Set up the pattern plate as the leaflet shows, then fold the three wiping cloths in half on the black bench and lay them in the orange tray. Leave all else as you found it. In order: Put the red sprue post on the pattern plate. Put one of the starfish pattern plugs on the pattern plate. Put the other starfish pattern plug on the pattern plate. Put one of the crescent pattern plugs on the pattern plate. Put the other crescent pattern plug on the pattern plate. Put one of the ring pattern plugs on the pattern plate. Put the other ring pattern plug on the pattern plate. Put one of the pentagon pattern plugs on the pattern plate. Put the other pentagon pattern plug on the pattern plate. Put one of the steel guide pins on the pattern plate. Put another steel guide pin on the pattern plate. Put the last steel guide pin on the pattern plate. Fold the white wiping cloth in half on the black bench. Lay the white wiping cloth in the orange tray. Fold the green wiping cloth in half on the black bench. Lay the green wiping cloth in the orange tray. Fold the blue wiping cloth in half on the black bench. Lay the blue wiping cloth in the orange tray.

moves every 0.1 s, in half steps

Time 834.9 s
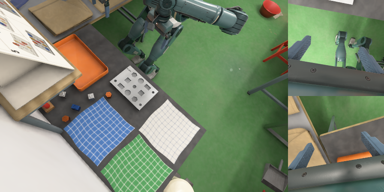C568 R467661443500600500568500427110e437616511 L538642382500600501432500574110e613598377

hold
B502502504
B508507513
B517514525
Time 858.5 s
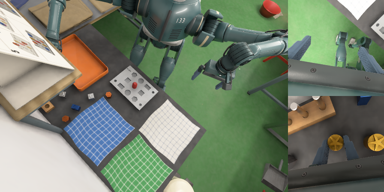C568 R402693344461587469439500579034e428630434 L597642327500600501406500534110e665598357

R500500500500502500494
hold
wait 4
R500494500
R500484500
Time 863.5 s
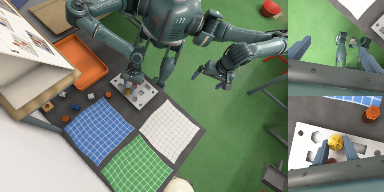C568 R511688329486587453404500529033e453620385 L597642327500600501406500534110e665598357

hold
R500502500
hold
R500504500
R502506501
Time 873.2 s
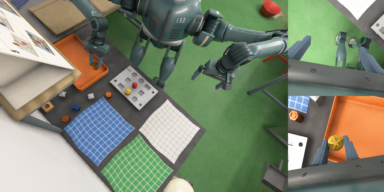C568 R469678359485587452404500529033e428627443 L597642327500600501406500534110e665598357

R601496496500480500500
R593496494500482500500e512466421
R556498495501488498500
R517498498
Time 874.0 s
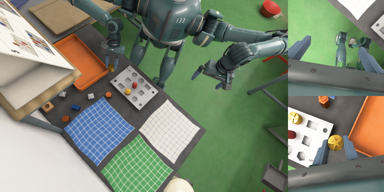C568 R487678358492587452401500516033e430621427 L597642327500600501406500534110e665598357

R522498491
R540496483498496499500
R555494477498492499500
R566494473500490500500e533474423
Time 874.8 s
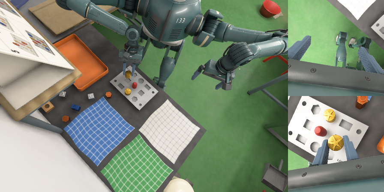C568 R513677350498587450400500504033e444613398 L597642327500600501406500534110e665598357

R591510493500482500500e560496427
R573516497500484500500e552502443
R550522499500490500500
R525526499500494500500
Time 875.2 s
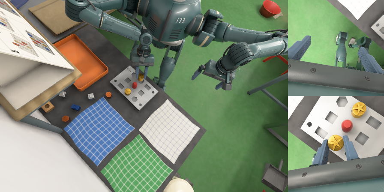C568 R529681349503587450400499492033e455614385 L597642327500600501406500534110e665598357

R507526499
R500518500
R499510502
R499504502
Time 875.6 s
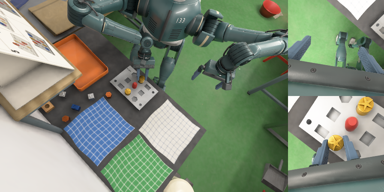C568 R530685349504587450400499491033e456617383 L597642327500600501406500534110e665598357

hold
hold
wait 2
R500500500
R498502499
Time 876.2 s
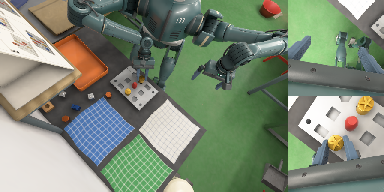C568 R530685349504587451400499491033e456617383 L597642327500600501406500534110e665598357

R497504501
R499504502
R501504503
R500506500
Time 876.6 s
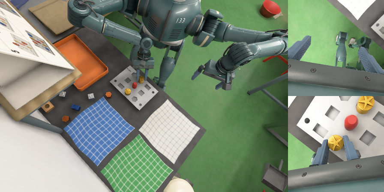C568 R530687349504587450400499491033e456618383 L597642327500600501406500534110e665598357

R500506500
R500504500
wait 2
R500504500
hold
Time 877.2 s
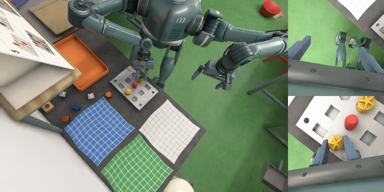C568 R530687349504587450400499491033e456618383 L597642327500600501406500534110e665598357

R500508500501500498500
R500510500
R499510502
R499510502
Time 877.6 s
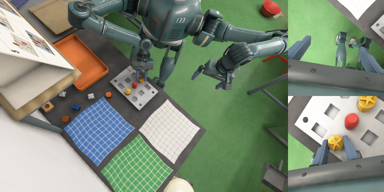C568 R530689349505587450400500491033e455620383 L597642327500600501406500534110e665598357

R499510502500500500500
R500508500
hold
hold
R500506500502500501510
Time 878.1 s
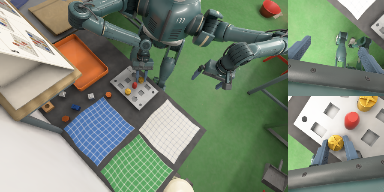C568 R530690349505586450400500491033e455620383 L597642327500600501406500534110e665598357

hold
hold
hold
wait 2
R500496500
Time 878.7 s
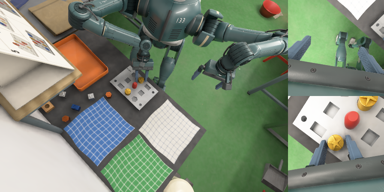C568 R530690349504587450400500491043e456620382 L597642327500600501406500534110e665598357

R500488500
R501474498e499478506
R500464500e497472510
R500458500e496472512
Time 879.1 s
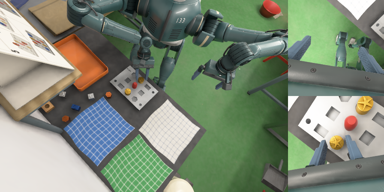C568 R530684349504587450400500491043e455617384 L597642327500600501406500534110e665598357

R496458498e490476515
R476466490501496498500e476482533
R452474480500494500500
R430488471500492500500
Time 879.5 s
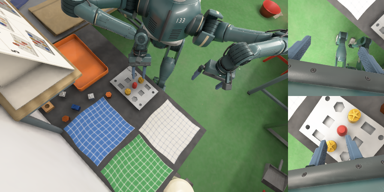C568 R522677346506587451401500488043e450613391 L597642327500600501406500534110e665598357

R415500465500488500500
R408504464500488500500
R407504461500488500500
R409504462500488500500e467516560
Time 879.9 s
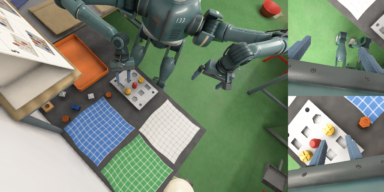C568 R502678338511587452402501479043e437618407 L597642327500600501406500534110e665598357

R408504464499488502500
R409504462499488502500
R411504463500488500500
R418506467500490500500
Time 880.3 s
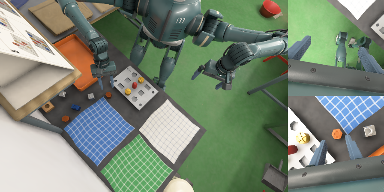C568 R483679329516587453404501471043e432622416 L597642327500600501406500534110e665598357

R425508470499492502500
R437514474499494502500
R447518477499496502495
R454520481
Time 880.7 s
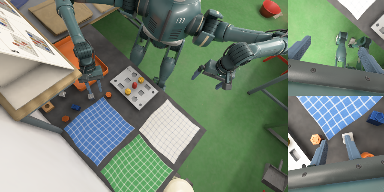C568 R469682324517587453406500467038e431625418 L597642327500600501406500534110e665598357

R459520483
R470516489
R481508493
R493504496
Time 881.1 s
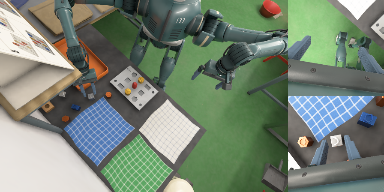C568 R463685321517587453406500467038e431627418 L597642327500600501406500534110e665598357

hold
R500500500
hold
R500500500
R500502500
R501506498e502494496
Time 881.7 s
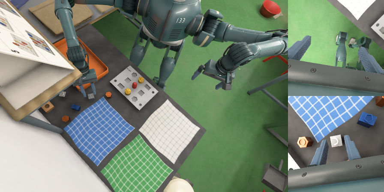C568 R463685321517587453406500467038e431627418 L597642327500600501406500534110e665598357

R501512498
R501516498500502500500
R501522498
R503524499
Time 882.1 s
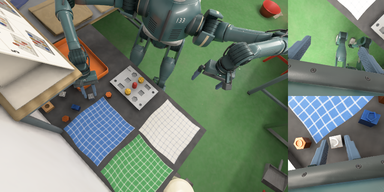C568 R464689321516587453405500468038e432628417 L597642327500600501406500534110e665598357

R501522498500502500500
R501518498
R501512498
R501508498
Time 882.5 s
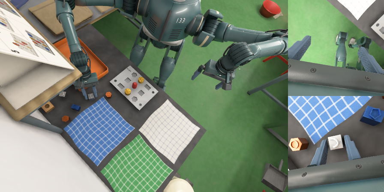C568 R464693320516587453405500468038e432629416 L597642327500600501406500534110e665598357

hold
R500502500
hold
hold
R500500500500500500494
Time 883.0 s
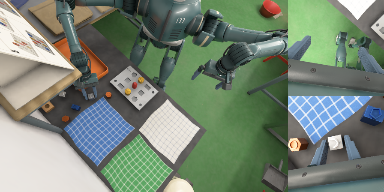C568 R464693320516587453405500468036e432629416 L597642327500600501406500534110e665598357

hold
R500498500500500500494
hold
R500498500500500500494
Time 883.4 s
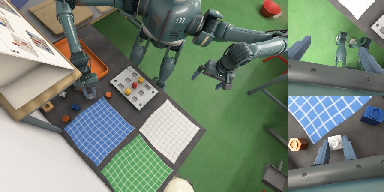C568 R464693320516587453405500468028e432629416 L597642327500600501406500534110e665598357

R500500500
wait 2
R500492500
R500484500
R500472500
